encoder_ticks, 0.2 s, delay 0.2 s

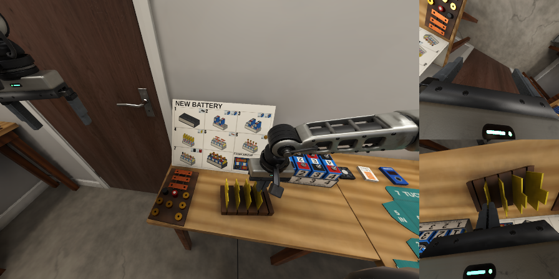R joints 91 60 -112 129 -103 73 -99, 324 -220 110, 0 0 -100, 19 98 0, 2. L joints 106 53 -91 83 -82 103 -149, 490 320 322, 0 0 -100, 0 100 0, 110. Torso joints 457. Base. Camera 122 -14 536, 73 -13 -67, -17 -98 0
3086,2736,771,3514,874,2881,925,2,3254,2647,1011,2988,1118,3215,351,110,457,0,0,2048

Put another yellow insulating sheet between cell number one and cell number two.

3132,2757,806,3535,936,2929,909,0,3254,2647,1011,2988,1118,3215,351,110,457,0,0,2048
